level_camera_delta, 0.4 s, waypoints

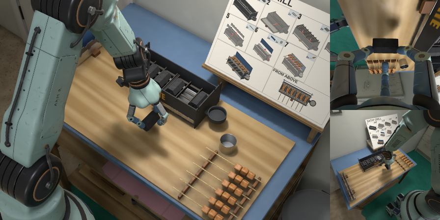R -29 1111 803, 23 96 -12, 91 -17 39, 49, tips 0 -37 147, 32 20 147, -20 12 144. Base. Camera 1242, 0 80 60, 100 0 0

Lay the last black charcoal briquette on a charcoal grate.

R590459603500500500485t500510498i491487497m500500500
